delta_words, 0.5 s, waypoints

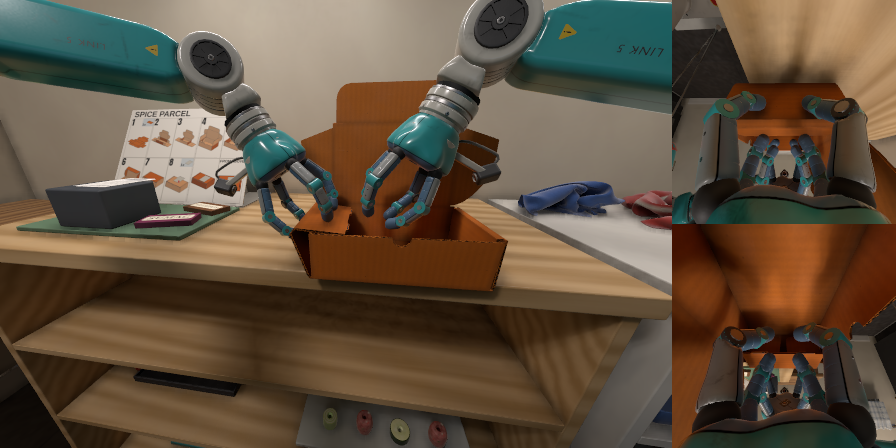R 63 87 300, -47 88 7, -70 -33 -63, 33, tips 0 -23 123, 23 0 123, 0 24 123, -23 0 123. L -32 99 311, 55 83 -6, -50 39 78, 56, tips 0 35 123, 35 0 123, 0 -35 123, -35 0 123. Base. Camera 162, 0 33 94, 100 0 0

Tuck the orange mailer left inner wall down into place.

R left 32 down 11 away 4 tipleft 4 open 1t500500500i501500500m500500500r500500500 L left 8 up 8 away 1 tipright 1 close 3t500498500i498500500m500502500r502500500 B500500500
